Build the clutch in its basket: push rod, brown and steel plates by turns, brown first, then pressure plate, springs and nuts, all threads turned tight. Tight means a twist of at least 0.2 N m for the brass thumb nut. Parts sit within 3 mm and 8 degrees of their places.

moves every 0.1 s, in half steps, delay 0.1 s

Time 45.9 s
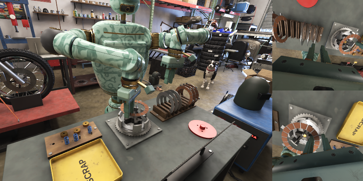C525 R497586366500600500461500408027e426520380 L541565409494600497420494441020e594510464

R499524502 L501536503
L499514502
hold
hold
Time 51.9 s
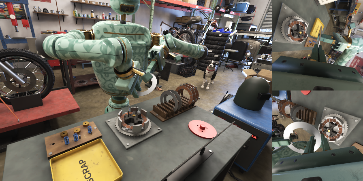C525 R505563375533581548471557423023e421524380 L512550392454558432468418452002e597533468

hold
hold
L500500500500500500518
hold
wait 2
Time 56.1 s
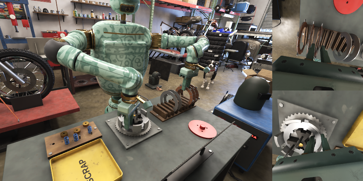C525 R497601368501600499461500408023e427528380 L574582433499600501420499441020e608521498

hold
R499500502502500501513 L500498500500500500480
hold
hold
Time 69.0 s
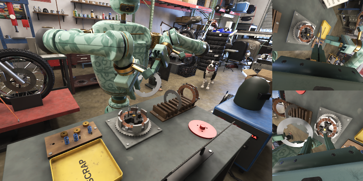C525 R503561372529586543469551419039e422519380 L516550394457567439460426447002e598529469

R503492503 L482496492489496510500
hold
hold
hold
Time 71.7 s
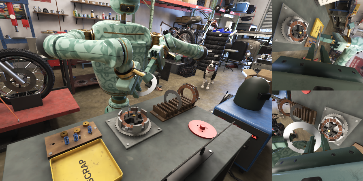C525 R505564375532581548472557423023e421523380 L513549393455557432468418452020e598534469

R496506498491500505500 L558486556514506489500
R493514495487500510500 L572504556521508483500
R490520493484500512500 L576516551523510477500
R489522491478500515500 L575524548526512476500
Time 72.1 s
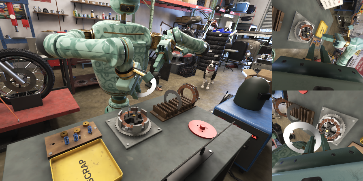C525 R504565374529585544470551420023e421522380 L524546404457566438461425447020e604528481

R487522490478500515500 L577526549526512476500
R489520491478500515500 L579524550526512474500
R489522491478500515500 L579524548526512474500
R487522490478500515500 L579524548528512475500e508476536
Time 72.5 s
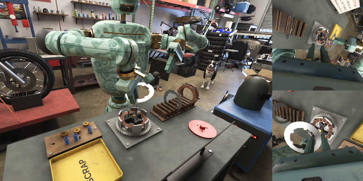C525 R502571372520594529465534413023e422519380 L541551414465582455444443440020e607523492

R487520490480500515500 L579524550528510475500e504476530
R489520491480500515500 L579522550526510474500e503482528
R489522491478502515500 L579522550526512474500e502482525
R489530491481500513500 L579520548526512476500
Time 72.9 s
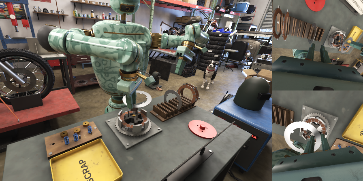C525 R499576369508599511462513409023e424516380 L560556426480595477429469436020e608518500

R490540493484500511500 L579520548526510474500
R495548498490500509500 L574534546526510476500
R496548498 L562554538521508481500
R498540499 L542562525515506487500
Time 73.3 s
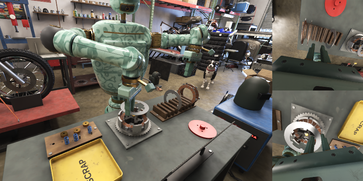C525 R497584368500600501461501408023e426518380 L574561435493600494422491439020e609517504

R499530502 L519554513
R499518502498500499500 L505534504
R499508502 L499512502
hold
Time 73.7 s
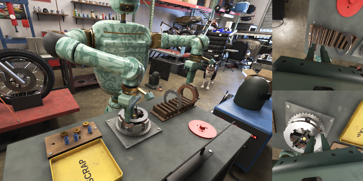C525 R497592368500600500461500408023e427522380 L580573438499600500420499440020e609520505

hold
hold
hold
R499498502505500498500 L499520502
R499502502509500495500 L501538503498500499500
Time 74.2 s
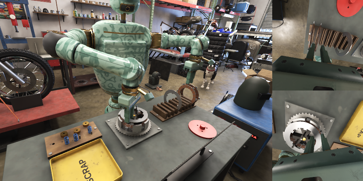C525 R497592368500600500461500408023e427522380 L580573438499600500420499440020e609520505

R499510502 L502540501
R497516501 L500532500
R497520501 L499518502
R500520500
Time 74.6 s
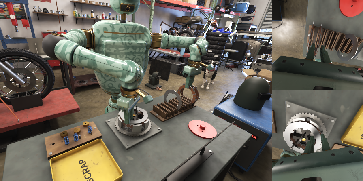C525 R497594368502600504461504408023e426524380 L580581438499600500420499440020e609523505

R499518502
R499516502
hold
R500502500
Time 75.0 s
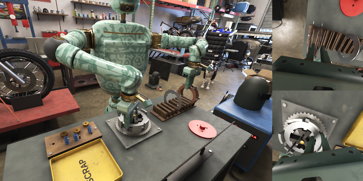C525 R497599368502600504461504408023e427527380 L580582438499600499420499440020e609523505

hold
hold
R499498502501500498513 L500498500500500500480
hold
hold
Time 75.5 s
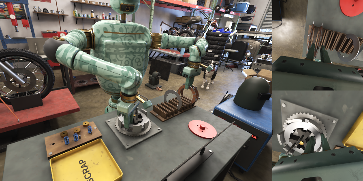C525 R497599368502600504461504408024e426527380 L580582438499600499420499440020e609523505

hold
R499498502 L499496502
R500486500 L499472502
R500470500 L500444500
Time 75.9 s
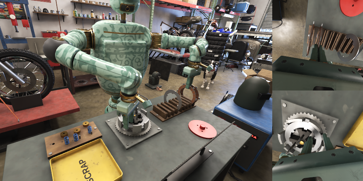C525 R497599368503600504461505408036e426527380 L580581438499600500420499440004e609523506

R499454502 L500422500
R499442502 L500406500
R498436499 L499398502
R500436500 L496398498
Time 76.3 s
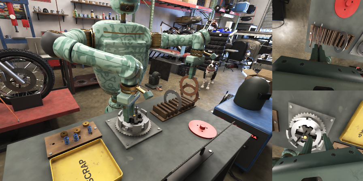C525 R497588368503600504461505408036e425522380 L580563438499600499420499440004e609518506

R502438501504500495500 L481404487496500505500e491456481
R505440504509500489500 L464414473491500511500
R505454504511500485500 L439450456487500520500
R507468505512500483500 L419486440482500527500
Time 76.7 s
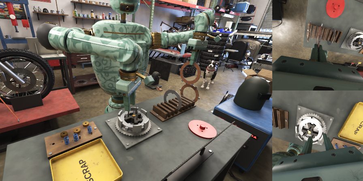C525 R498575368508599508461511408036e423515380 L575543434493600494420491441004e607509502

R507478503513500481500 L413508435478500530500
R507478503513500481500 L410514436476500531500
R508476506513500481500 L408514436476500531500
R506476507513500481500 L408514436477500532500
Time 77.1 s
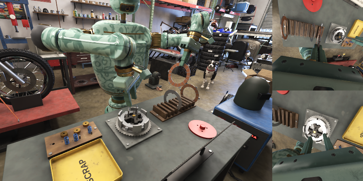C525 R499569369521596517464524410036e418517380 L556544420473594479424466444004e607514492

R507478505513500480500 L408514436477500532500
R507478505513500480504 L408512436476500531500e488540458
R507476505514500482500 L410512436476500531500
R507476505514500482500 L412512437477500532500
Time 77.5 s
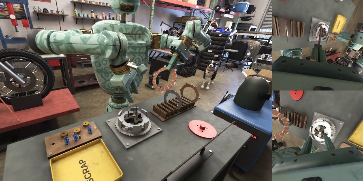C525 R501565370535590527468538413040e414520380 L536547406453581465435441452004e605522482

R507478505512500483500 L414510438477498532500
R505482504508502486500 L416510442478498530500
R503486503507500490500 L434506456481500522500
R503490503505500493500 L456504472486500516500
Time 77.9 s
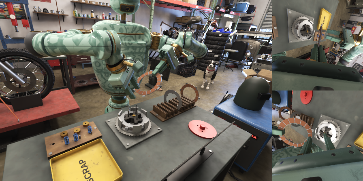C525 R502560371545583533473548417040e411523380 L518549393438563454449423462004e600533472

L478504486
hold
hold
hold
R504510506499500497500 L500498500499500502500
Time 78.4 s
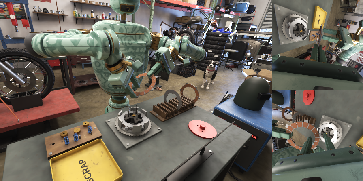C525 R503559371546581535474550418040e411523381 L514550390435558451453419465004e597538469

R509520510500500496500
R509520510
R508514508
R507508505
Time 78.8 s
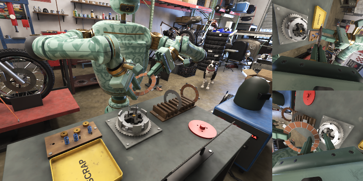C525 R504563372548581535475551418040e410526381 L514550389434557451454418466004e597538469

R503504503
L499500502
hold
R500498500500500500460
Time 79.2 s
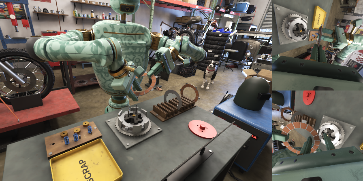C525 R505564373548581535475551418040e411526380 L514550389434557451454418466004e597538469

hold
hold
hold
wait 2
L499498502500500500516
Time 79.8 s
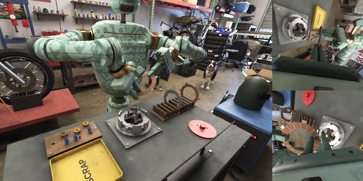C525 R505564373548581535475551418027e411526380 L514550390434557451454418466004e597538469

hold
hold
hold
L511490509
